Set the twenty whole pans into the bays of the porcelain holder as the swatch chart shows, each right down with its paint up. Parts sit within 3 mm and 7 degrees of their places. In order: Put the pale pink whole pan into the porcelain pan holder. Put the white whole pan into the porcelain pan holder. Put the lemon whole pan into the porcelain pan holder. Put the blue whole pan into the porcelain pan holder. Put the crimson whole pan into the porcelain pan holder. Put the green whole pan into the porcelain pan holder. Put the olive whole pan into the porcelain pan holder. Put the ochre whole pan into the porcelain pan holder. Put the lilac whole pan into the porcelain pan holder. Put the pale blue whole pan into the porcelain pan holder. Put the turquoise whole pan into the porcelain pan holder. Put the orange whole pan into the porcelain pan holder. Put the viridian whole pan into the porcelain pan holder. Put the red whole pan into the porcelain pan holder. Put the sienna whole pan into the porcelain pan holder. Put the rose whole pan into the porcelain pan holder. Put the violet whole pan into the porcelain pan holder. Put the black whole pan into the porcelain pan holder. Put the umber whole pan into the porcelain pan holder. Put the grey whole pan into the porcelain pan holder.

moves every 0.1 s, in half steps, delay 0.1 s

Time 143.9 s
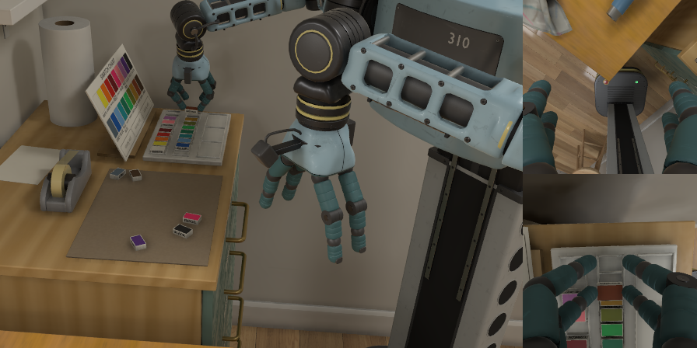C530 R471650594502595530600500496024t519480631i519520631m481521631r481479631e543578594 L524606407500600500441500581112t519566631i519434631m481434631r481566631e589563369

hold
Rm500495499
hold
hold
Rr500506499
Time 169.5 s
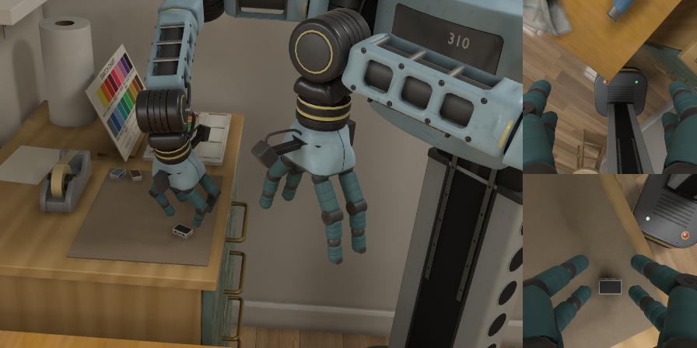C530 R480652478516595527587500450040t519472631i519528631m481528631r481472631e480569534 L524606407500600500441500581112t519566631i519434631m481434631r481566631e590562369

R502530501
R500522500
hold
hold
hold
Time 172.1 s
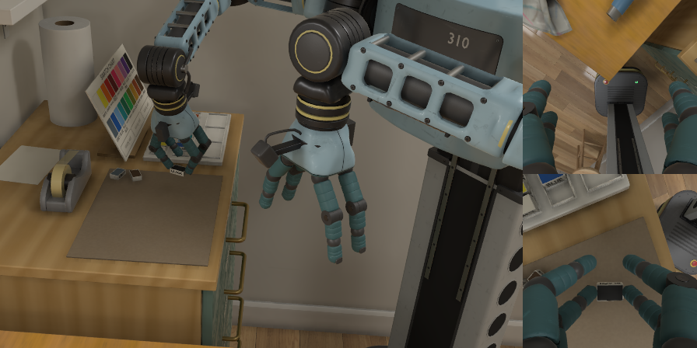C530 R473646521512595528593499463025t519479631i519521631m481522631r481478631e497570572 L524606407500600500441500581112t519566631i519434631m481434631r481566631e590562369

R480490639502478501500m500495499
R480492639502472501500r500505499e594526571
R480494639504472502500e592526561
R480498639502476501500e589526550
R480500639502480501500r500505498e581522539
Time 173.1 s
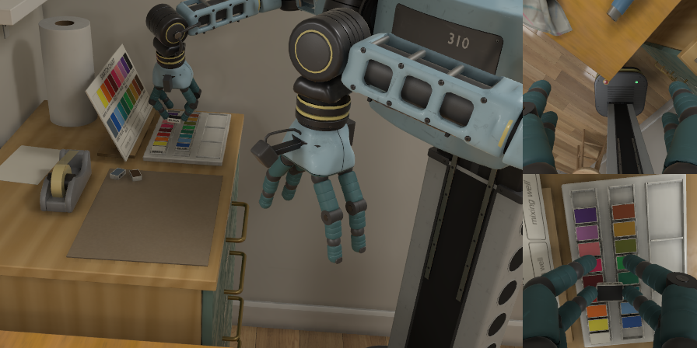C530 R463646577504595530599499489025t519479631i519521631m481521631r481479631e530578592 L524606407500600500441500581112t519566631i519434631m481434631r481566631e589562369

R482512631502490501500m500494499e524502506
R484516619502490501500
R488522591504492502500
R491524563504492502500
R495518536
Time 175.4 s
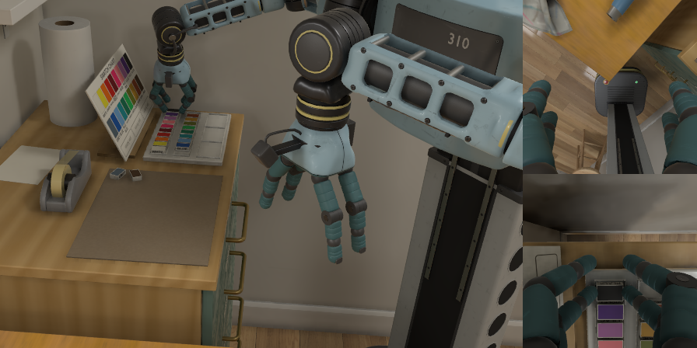C530 R459654601501595531600500496025t519479631i519521631m481521631r481479631e531578592 L524606407500600500441500581112t519566631i519434631m481434631r481566631e589562369

Rm500503499r500497499
Rm500504499r500496499
Rm500504499r500496500
Rm500505501r500496501
Rm500504501r500496501
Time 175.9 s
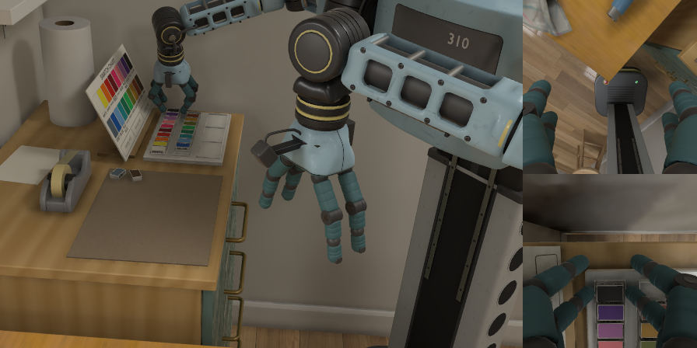C530 R459654601501595531600500496040t519472631i519528631m481526630r481474631e531578592 L524606407500600500441500581112t519566631i519434631m481434631r481566631e589562369

R503492499
R503484499
R504468497500502500500e506504501
R503454495500506500500
R502440476500516500500
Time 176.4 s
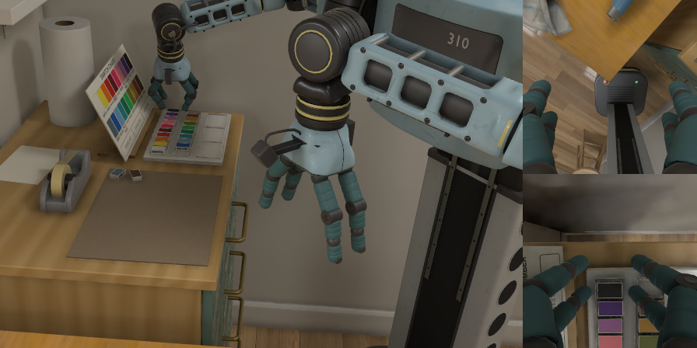C530 R459650600501595531600500495041t519472631i519528631m481528631r481472631e532578592 L524606407500600500441500581112t519566631i519434631m481434631r481566631e589562369

R499434452500528500500
R497438430500538500500
R494452418498544499500
R494466409499546497500e449498484
R495480400499546497500e442496481
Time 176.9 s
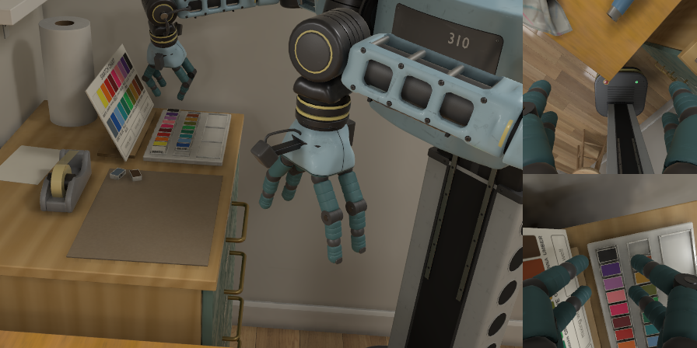C530 R458639587509595529595500470041t519472631i519528631m481528631r481472631e527577591 L524606407500600500441500581112t519566631i519434631m481434631r481566631e589562369

R493492390501546498500e438496476
R492500383500546500500
R491508377500548500500
R491514373498548499500
R490518370498548499500
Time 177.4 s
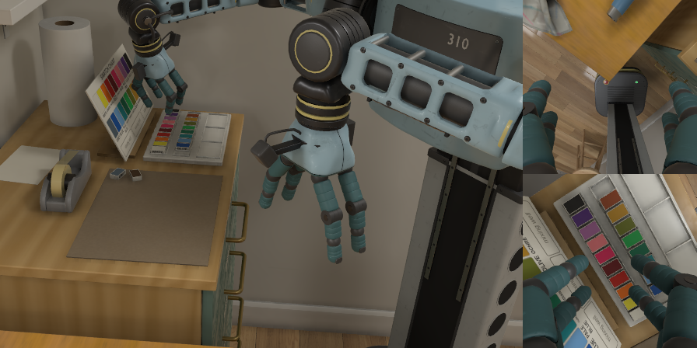C530 R456640563518595525581501441041t519471631i519528631m481528631r481472631e514574585 L524606407500600500441500581112t519566631i519434631m481434631r481566631e589562369

R488520369498548499500
R488522369498548499500
R488524369498548499500
R491526377497544501500
R491526389497542501500e440486434
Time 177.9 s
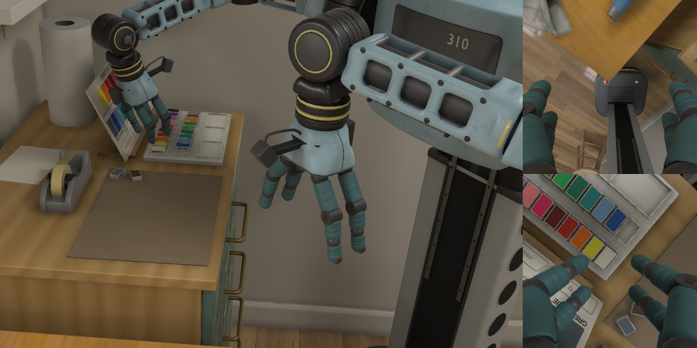C530 R454645537526595518557500418041t519471631i519528631m481528631r481472631e498570572 L524606407500600500441500581112t519566631i519434631m481434631r481566631e589562369

R493524412497536501500e453490443
R495522438497528501500e466494457
R499518463499518502500e480500474
R500510482e489502487
Re497500494
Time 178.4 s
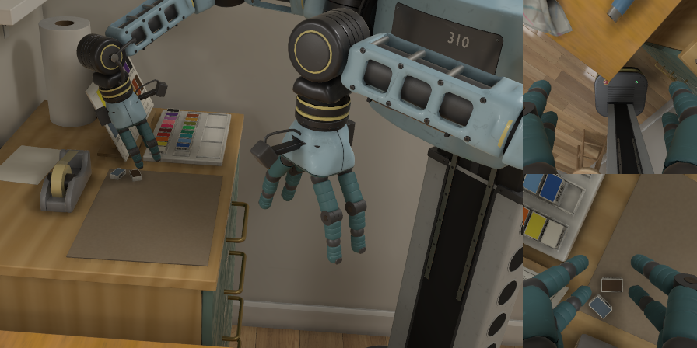C530 R453649524528595513541500409041t519471631i519528631m481528631r481472631e491569564 L524606407500600500441500581112t519566631i519434631m481434631r481566631e590562369

hold
hold
hold
R503508499
R504518500
R504530500
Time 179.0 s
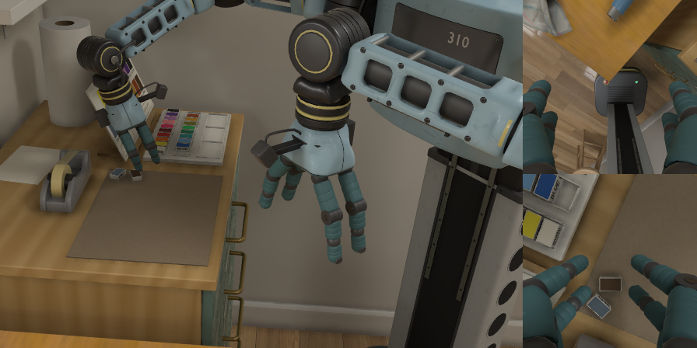C530 R453651524528595512540500408041t519471631i519528631m481528631r481472631e491569564 L524606407500600500441500581112t519566631i519434631m481434631r481566631e590562369

R504534500
R503530499500502500500
R503522499
R503512499
hold
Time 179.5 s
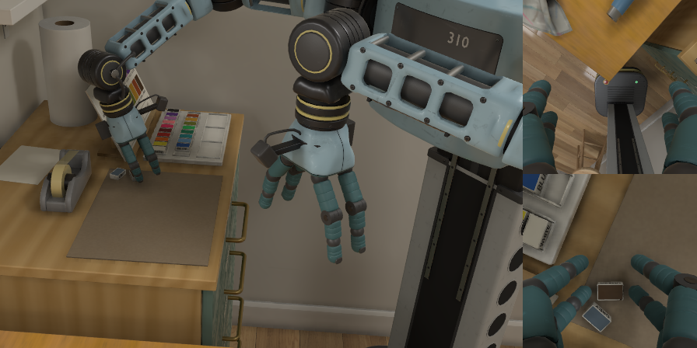C530 R453656524529595512540500408041t519471631i519528631m481528631r481472631e490571562 L524606407500600500441500581112t519566631i519434631m481434631r481566631e590562369

hold
Rt500505500i500495500m500495500r500505500
hold
Rt500505500i500495500m500495500r500505500
Rt500505500i500494500m500495500r500505500
Rt500505500i500495500m500495500r500505500
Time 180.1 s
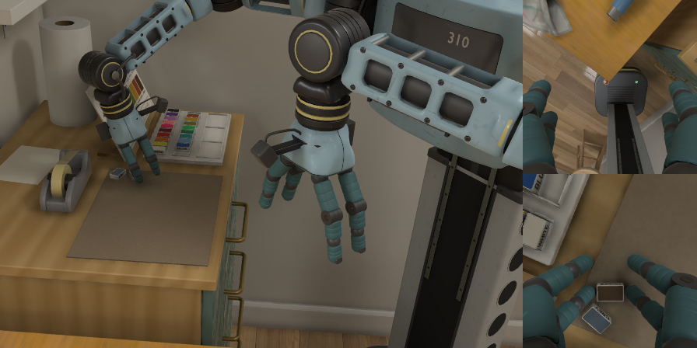C530 R453657524528595512539500408031t519477631i519524631m481523631r481476631e490571562 L524606407500600500441500581112t519566631i519434631m481434631r481566631e590562369

Rt500503499i500496499m500496499r500504499
Rt500505498i500492497m500492497r500509497
Rt500507497i500488495m500486495r500514495
R503496499t500507498i500488496m500485495r500515495
R502476501500496500500t500505498i500491497m500485495r500515495
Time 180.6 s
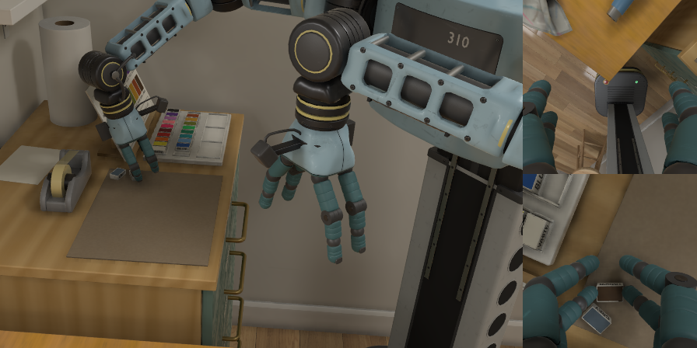C530 R453657524528595512539500408011t519485629i519513628m481521630r481479631e490571562 L524606407500600500441500581112t519566631i519434631m481434631r481566631e590562369

R503454506500492500500t500502499m500486495
R510432528500482500500t500499501i500501501m500489497r500511497
R518424555500470500500t500494502i500509503m500495499r500505499
R525432577500460500500t500492503i500513504m500499500r500501500
R527446589500456500500t500493502m500500501r500500501
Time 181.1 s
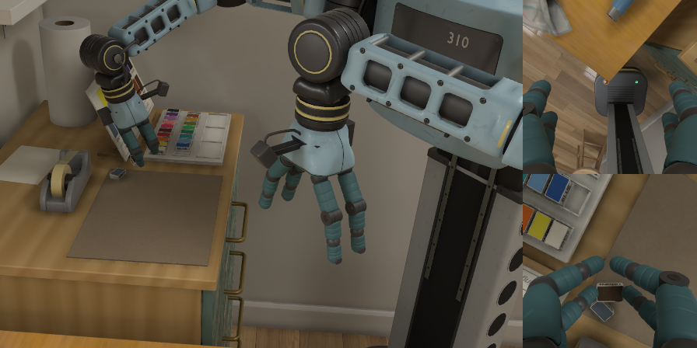C530 R454646529526595515550500413010t519485629i519511628m481521631r481479631e496569570 L524606407500600500441500581112t519566631i519434631m481434631r481566631e590562369

R529462599500454500500i500507502m500499500r500501500
R531474607501452498500
R534484615503452499500e582534559
R536494624503452499500e587536558
R539504627500452500500m500497499r500502499
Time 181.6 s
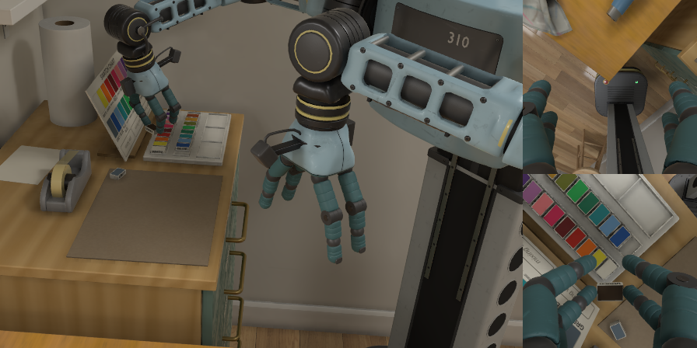C530 R459639550520595522575500434024t519479631i519520631m481522631r481478632e512574584 L524606407500600500441500581112t519566631i519434631m481434631r481566631e590562369

R539512630500452500500r500503499
R538516632502452501500
R538518632503452499500e592514531
R537522631504452500500e595512526
R538526629502452501500
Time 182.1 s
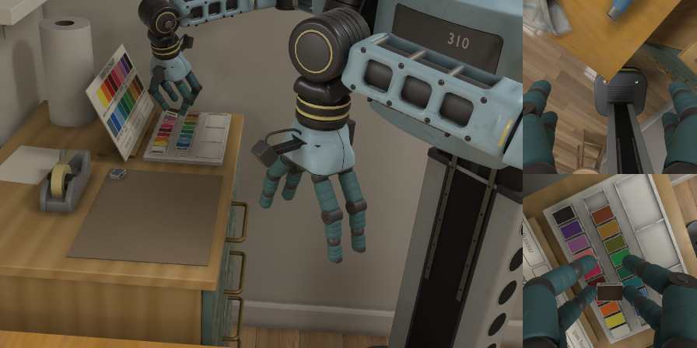C530 R466642577512596527593499462024t519479631i519520631m481522631r481478631e532579592 L524606407500600500441500581112t519566631i519434631m481434631r481566631e590562369

R534532618502454501500m500497499r500504499
R529534602502458501500
R522534573502466501500m500496499
R515530549504476502500m500496500r500504499
R509520525502486501500
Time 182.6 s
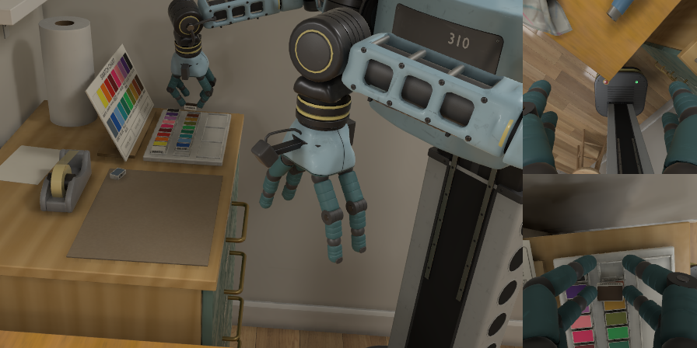C530 R471649598503595530600499491024t519479631i519520631m481521631r481478631e544578594 L524606407500600500441500581112t519566631i519434631m481434631r481566631e589562369

R506510510502492501500r500505499
hold
hold
hold
R500500500m500495498
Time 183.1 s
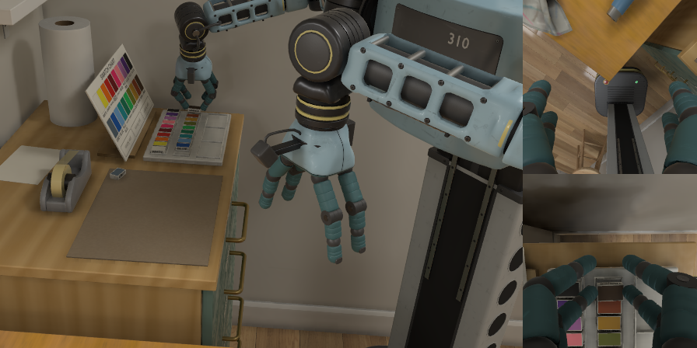C530 R472651600502595531600500496024t519479631i519520631m481522632r481479631e544578594 L524606407500600500441500581112t519566631i519434631m481434631r481566631e589562369

R499504502500502500500e498508499
R499508502
R500512500m500495498r500505499
R503512499
R501510498501500503500m500494498
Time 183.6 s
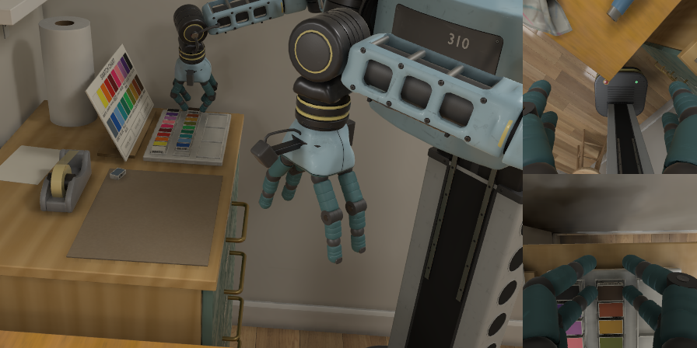C530 R472653600502595531600499495024t519479631i519520631m481521631r481479631e544579594 L524606407500600500441500581112t519566631i519434631m481434631r481566631e589562369

R503506499
hold
hold
hold
Rt500494500i500507500m500501499r500499499
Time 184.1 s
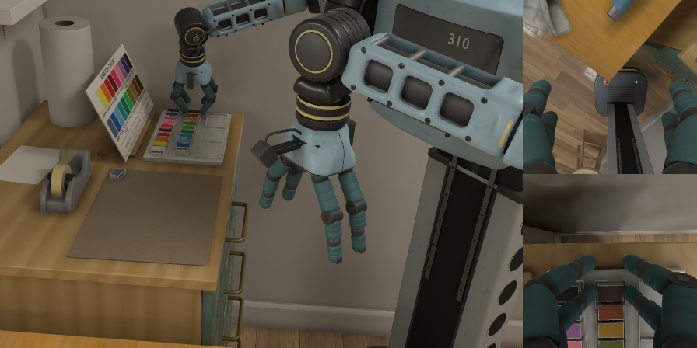C530 R472654600501595531600500495024t519479631i519520631m481521631r481479631e544579594 L524606407500600500441500581112t519566631i519434631m481434631r481566631e589562369

Rt500493500m500502499r500497499
Rm500503499r500496499
Ri500503500m500503500r500496499
Rm500504501r500496500
R503490499
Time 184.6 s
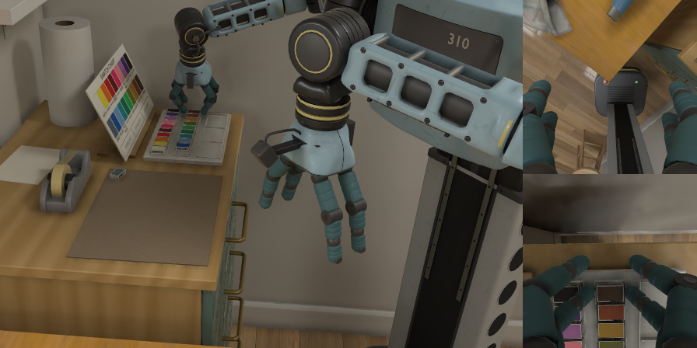C530 R472654600501595531600500495038t519473631i519527631m481525630r481474630e544579594 L524606407500600500441500581112t519566631i519434631m481434631r481566631e589562369

R501480498m500503501r500498501
R499464493501494498500
R497452485503488499500t500501500i500499500m500499500r500501500
R489440460507476499500i500500501m500499500r500501500e497490501
R479432432511466501500i500500501e487490500
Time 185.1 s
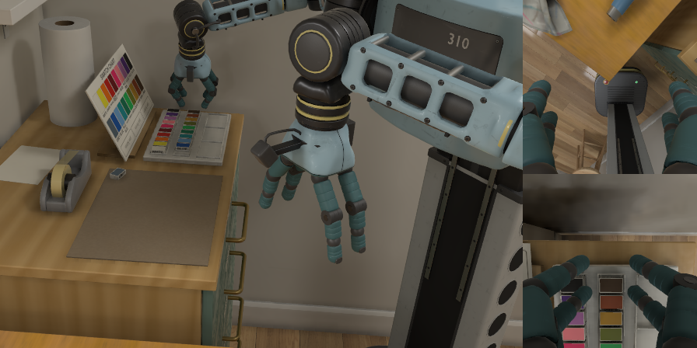C530 R471647598500595532600500501037t519473631i519527631m481527631r481473631e544577594 L524606407500600500441500581112t519566631i519434631m481434631r481566631e589562369

R471434410513458500500i500500501e473488499
R468444399512456502500i500500499e459488496
R466458393512454502500i500500499e453490495
R466470393513454505500e446494491
R467482392513454505500
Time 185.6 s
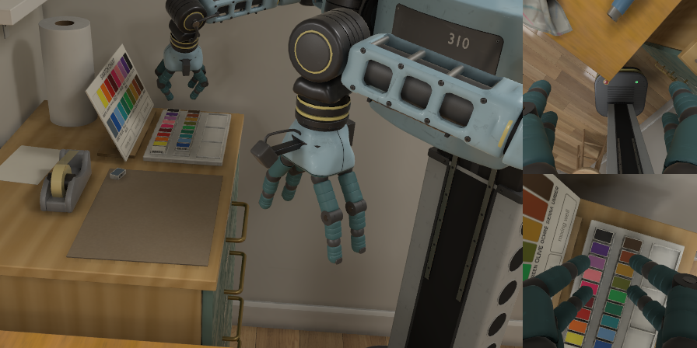C530 R463636578487591539595500531037t519473631i519527631m481526631r481473631e537575594 L524606407500600500441500581112t519566631i519434631m481434631r481566631e589562369

R467490392512454507500
R469494388512454507500
R469496384511454508500
R469498379511454508500
R468498377509454509500m500501500
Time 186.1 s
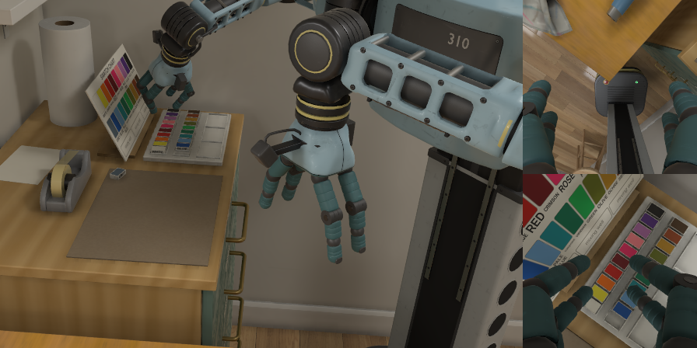C530 R456635555470586541580500560037t519473631i519527631m481526631r481473631e522573590 L524606407500600500441500581112t519566631i519434631m481434631r481566631e589562369

R465502375509454509500
R461506377508454511500
R452518386508454511500
R445532400508454511500
R441546423505456512500
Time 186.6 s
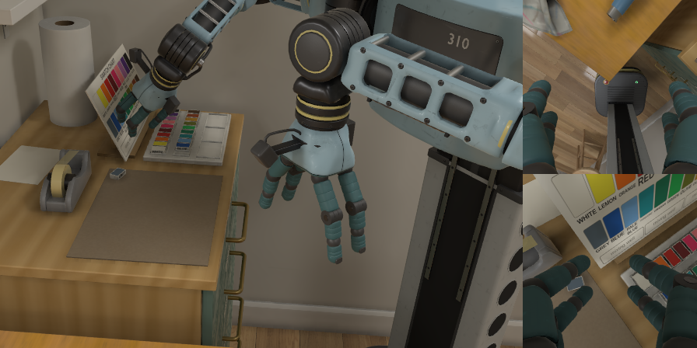C530 R446638531452581534556499583037t519473631i519527631m481527631r481473631e505572579 L524606407500600500441500581112t519566631i519434631m481434631r481566631e589562369

R444556447505460512500
R458552473503466511500
R473542488502474508500
R488526498
hold
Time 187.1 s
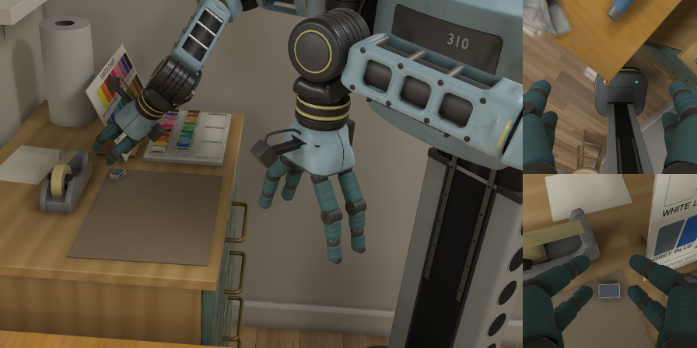C530 R438647523441577524537499593037t519473631i519527631m481527631r481473631e499573574 L524606407500600500441500581112t519566631i519434631m481434631r481566631e589562369

hold
hold
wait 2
R503508499499498502500
R503518499
R503530499
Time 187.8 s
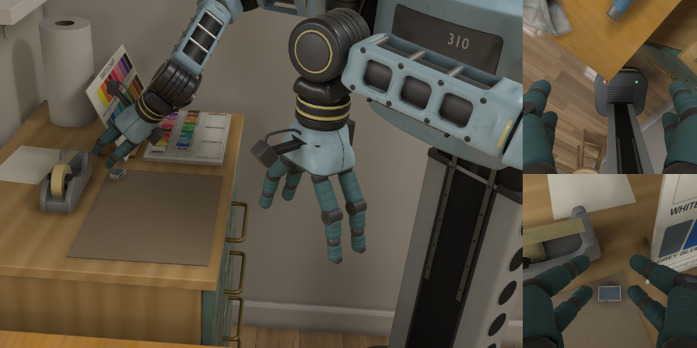C530 R437649523440577523535500593037t519473631i519527631m481527631r481473631e499574574 L524606407500600500441500581112t519566631i519434631m481434631r481566631e589562369

R503534499
R503530499
R502522501e488498489
hold
hold
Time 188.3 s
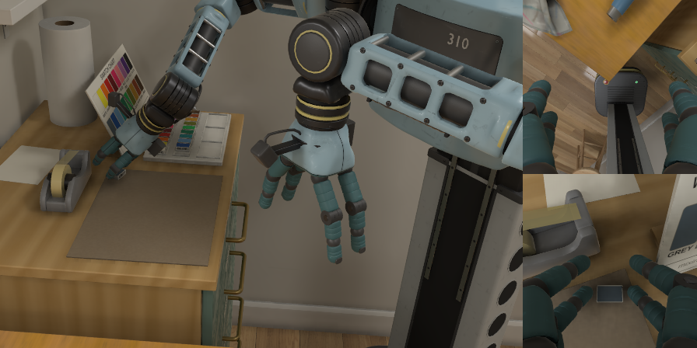C530 R437655523440576522535500594037t519473631i519527631m481527631r481473631e497574572 L524606407500600500441500581112t519566631i519434631m481434631r481566631e589562369

R503500499
Rt500505500i500496500m500495500r500505500
hold
Rt500505500i500496500m500495500
Rt500504500i500496500m500495500r500505500
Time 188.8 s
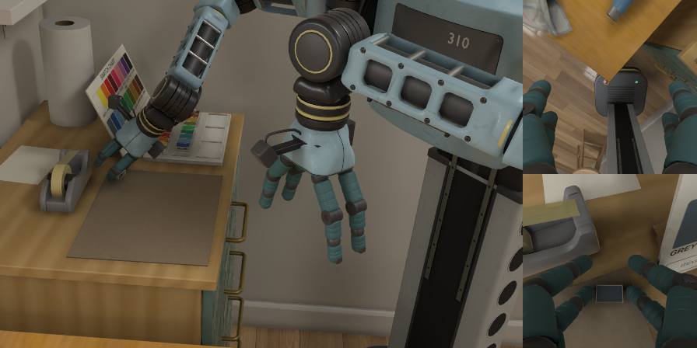C530 R437655523440576522535500594030t519477631i519524631m481524631r481477631e497574571 L524606407500600500441500581112t519566631i519434631m481434631r481566631e589562369

Rt500503500i500496500m500495500
Rt500501500i500500501m500498500r500501500
Rt500502499i500496499m500494498r500505498
Rt500506498i500491497m500488496r500511496
R503496499t500508497i500487495m500485494r500515495
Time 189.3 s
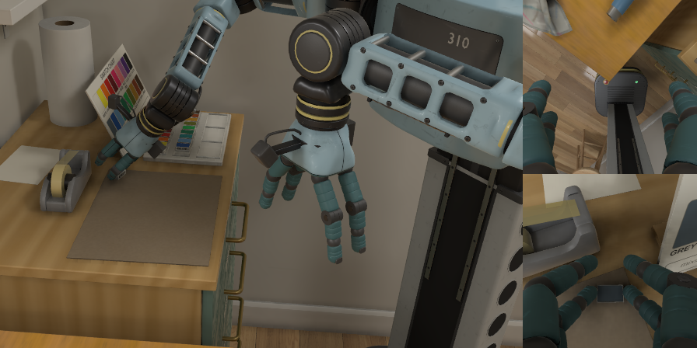C530 R437655523440576522535500594020t519482630i519519630m481521631r481479631e497574571 L524606407500600500441500581112t519566631i519434631m481434631r481566631e589562369

R503480499500504500500i500489496m500485495r500515495
R507460495500508500500i500494498r500514495
R520442484500518500500t500499501i500500501m500489497r500511497
R537434472500530500500t500494502i500507503m500495499r500505499
R553432465500540500500t500492503i500511504m500499500r500501500
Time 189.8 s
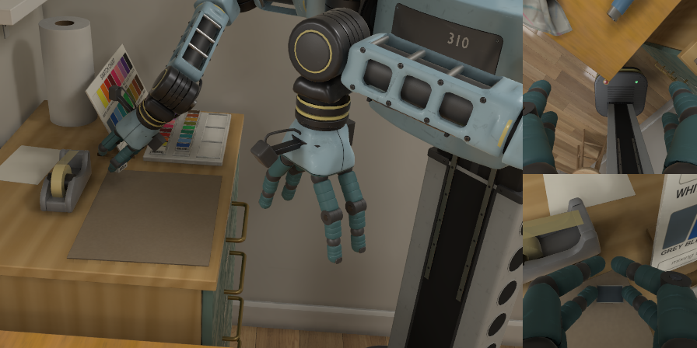C530 R440648521442577527543501590008t519486629i519511628m481521631r481479631e497573571 L524606407500600500441500581112t519566631i519434631m481434631r481566631e589562369

R564434466500546500500t500493502i500510503m500500501r500501500
R572440480500548500500m500499500r500501500
R572446500503548499500
R571456524503548499500r500502500
R566466547503548499500
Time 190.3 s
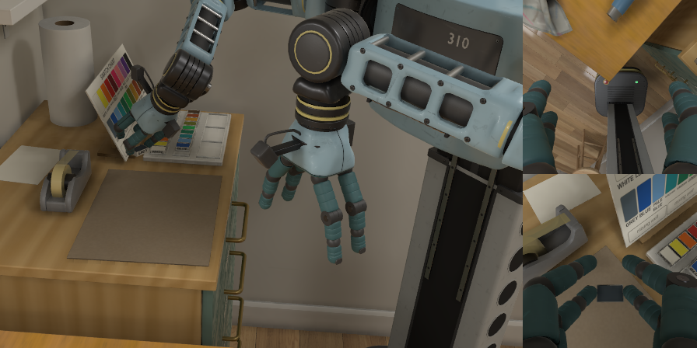C530 R453636519453577544569501572024t519480631i519520631m481522632r481478631e493572567 L524606407500600500441500581112t519566631i519434631m481434631r481566631e589562369

R560476562500548500500m500497499
R553486571500548500500
R545496576501550498500r500503499
R541504576501550498500m500497499
R534516573501550498500r500504499
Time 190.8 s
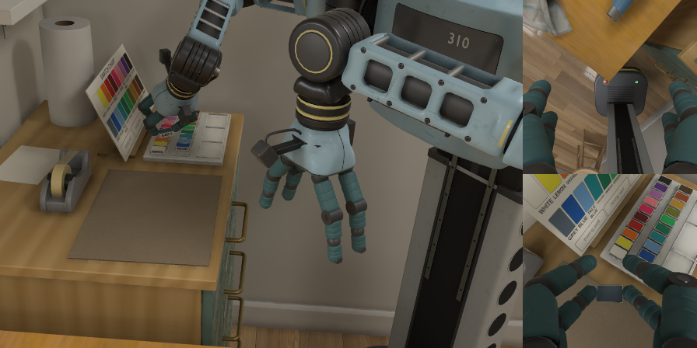C530 R464634533471577557589501545024t519480631i519520631m481521631r481478631e499572574 L524606407500600500441500581112t519566631i519434631m481434631r481566631e589562369

R529526568501548498500
R524538561503548499500
R519544553502546501500r500504499
R514552542502544501500m500496499
R512554533500540500500
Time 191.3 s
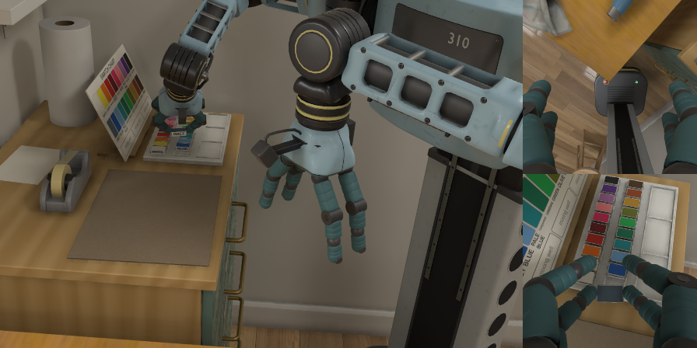C530 R468641546491577564599500513024t519480631i519520631m481521631r481478631e502572577 L524606407500600500441500581112t519566631i519434631m481434631r481566631e589562369

R509550521500532500500r500505499
R508542511500524500500
R504526505
Rm500495499
R503502499499502502500
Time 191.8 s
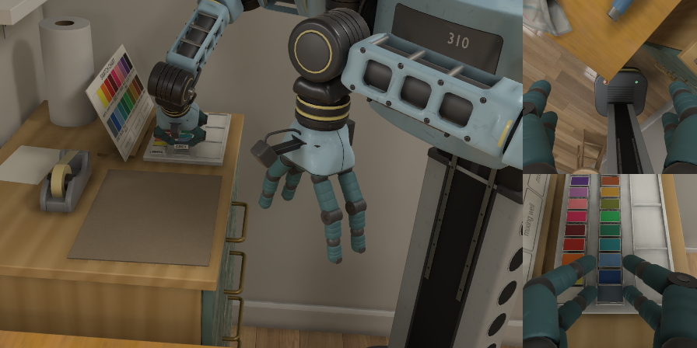C530 R470649549502576564600500497024t519480631i519520631m481521631r481479631e500573575 L524606407500600500441500581112t519566631i519434631m481434631r481566631e589562369

R503500499r500505499
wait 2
R501502498m500495499r500506498
R502506496500498500500
R502510496
R502512496501498498500m500494498
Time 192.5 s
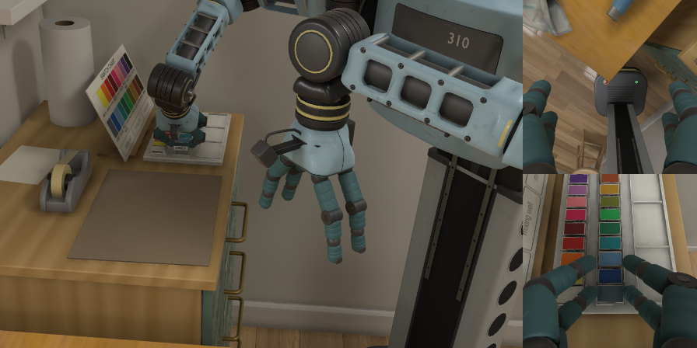C530 R470650548502577564600501497024t519480631i519520631m481522631r481479631e499574574 L524606407500600500441500581112t519566631i519434631m481434631r481566631e589562369

R503512499
R503512499
hold
hold
Rm500494498
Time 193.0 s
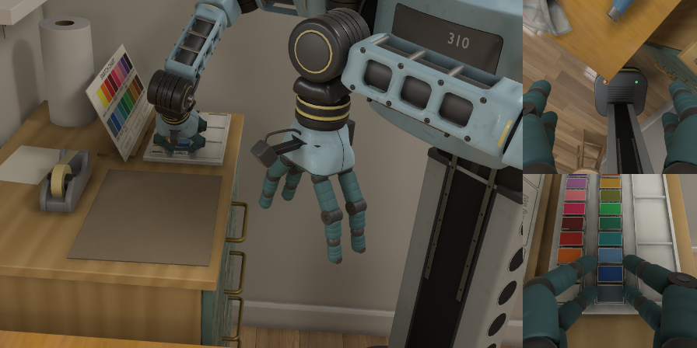C530 R469653548502576565600500497024t519480631i519520631m481521631r481479631e499574573 L524606407500600500441500581112t519566631i519434631m481434631r481566631e589562369

hold
Rm500493498
Rm500493499
Rt500493500i500507500m500501499r500498499
Rm500502499r500497499
Rm500503499r500496499
Rm500504500r500496500
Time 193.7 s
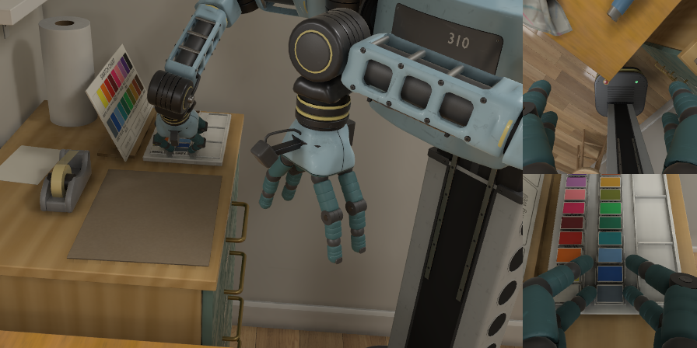C530 R470653548502576564600500498035t519474631i519525631m481523630r481477630e499574573 L524606407500600500441500581112t519566631i519434631m481434631r481566631e589562369

Rm500504501
Rr500497501
R503494499m500502501
R503486499
R502482501490500502500m500501500
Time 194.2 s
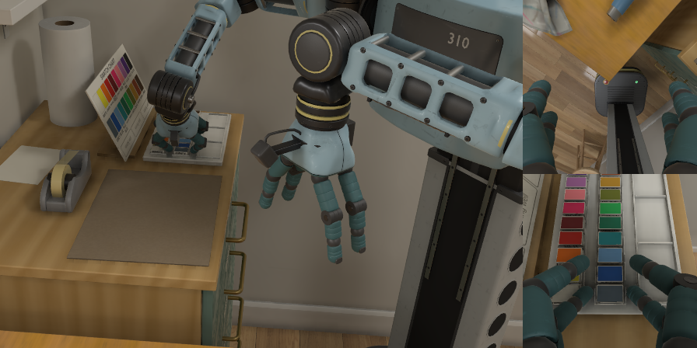C530 R470653548502576564600500498038t519473631i519527631m481527631r481473631e499574573 L524606407500600500441500581112t519566631i519434631m481434631r481566631e589562369

R502484505477500501500
R502488508462500503500
R503492511455500503500e572490557
R504482509461500502500e568496547
R504462505474500502500e554502535
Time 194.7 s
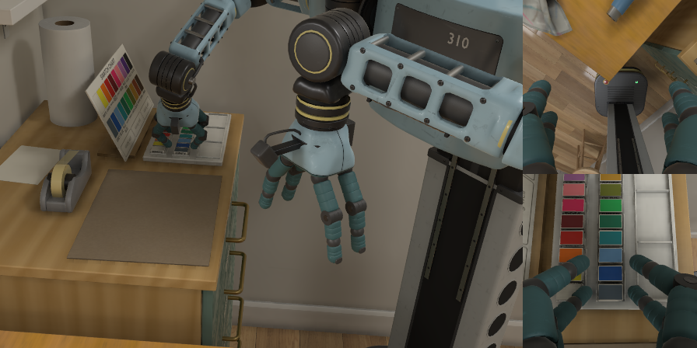C530 R470651549501588548600500497038t519473631i519527631m481527631r481473631e509572583 L524606407500600500441500581112t519566631i519434631m481434631r481566631e589562369

R501440514488500501500
R502426535
R502420560503500499500t500488500i500512500m500512500r500488500
R504422577504500500500t500476500i500524500m500524500r500476500
R504434577507500499500t500476500i500524500m500524500r500476500
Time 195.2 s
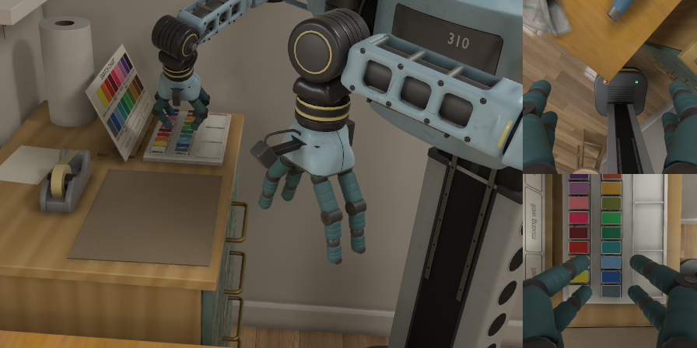C530 R469638555501591541600500498049t519467631i519532631m481532631r481468631e521572589 L524606407500600500441500581112t519566631i519434631m481434631r481566631e589562369

R504448565
R501460553507500499500
R501466544507500499500
R501466548507500499500
R503460563506500501500e531476510 Le500502500
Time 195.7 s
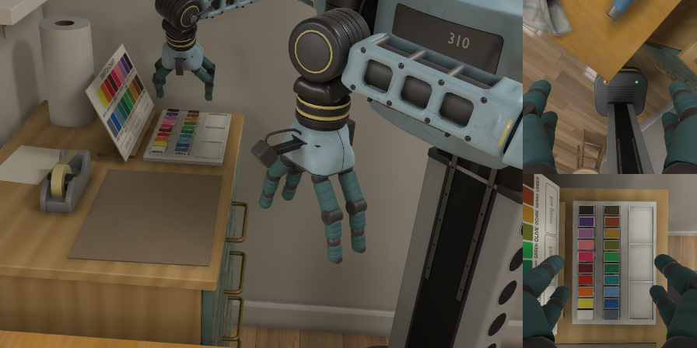C530 R469628567501590544600500498089t519447631i519552631m481552631r481447631e529571592 L524606407500600500441500581112t519566631i519434631m481434631r481566631e589562369

R503460567506500501500e534472509
R504464561506500501500e528472506
R502476542
R502486522
hold
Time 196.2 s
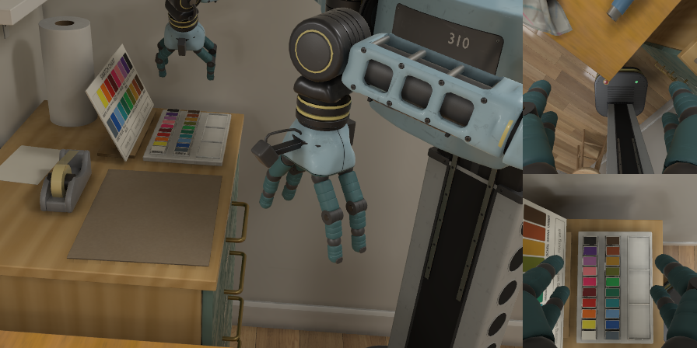C530 R469622579501588547600500498089t519447631i519552631m481553631r481447631e534567593 L524606407500600500441500581112t519566631i519434631m481434631r481566631e589562369

hold
hold
hold
hold
hold
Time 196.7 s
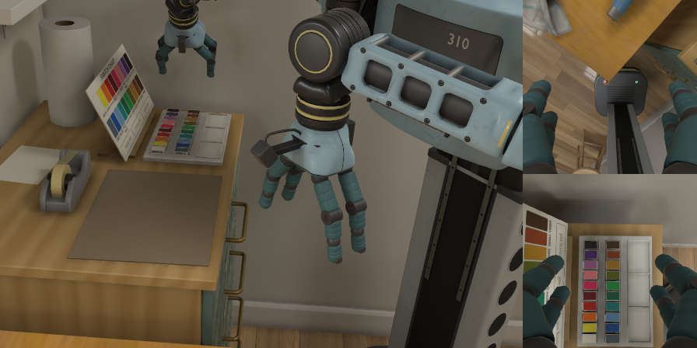C530 R469621580501588547600500498089t519447631i519552631m481553631r481447631e534567593 L524606407500600500441500581112t519566631i519434631m481434631r481566631e589562369

hold
hold
hold
hold
hold
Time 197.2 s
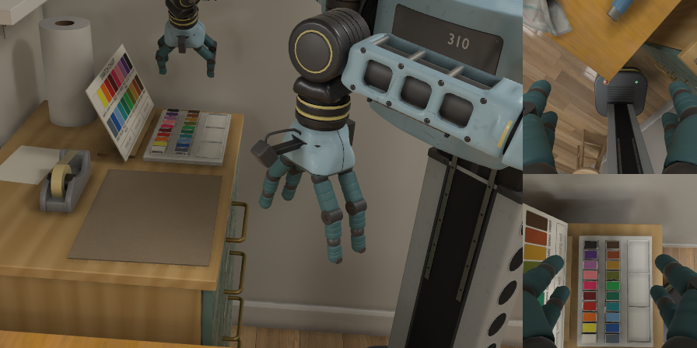C530 R469621580501588547600500498089t519447631i519552631m481553631r481447631e534567593 L524606407500600500441500581112t519566631i519434631m481434631r481566631e589562369

done
